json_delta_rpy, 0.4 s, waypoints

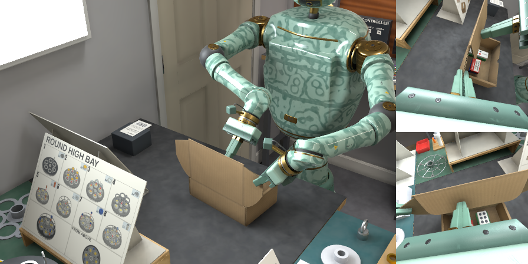R 583 68 203, 71 1 -70, 3 -100 1, 0. L 606 211 197, 11 -69 -71, -99 -17 1, 2. Base. Camera 1475 885 1000, -59 -63 -50, -71 70 -4

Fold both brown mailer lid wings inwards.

{"right": {"position": {"x": -43.5, "y": -50.4, "z": 17.6}, "rotation": {"roll": 0.0, "pitch": 0.7, "yaw": 10.2}, "grip": 0.42}, "left": {"position": {"x": -0.2, "y": -0.4, "z": -0.7}, "rotation": {"roll": 0.0, "pitch": 0.1, "yaw": -0.1}, "grip": 0.00}, "base": {"forward": -0.2, "left": 0.2, "turn_left": 0.0}}
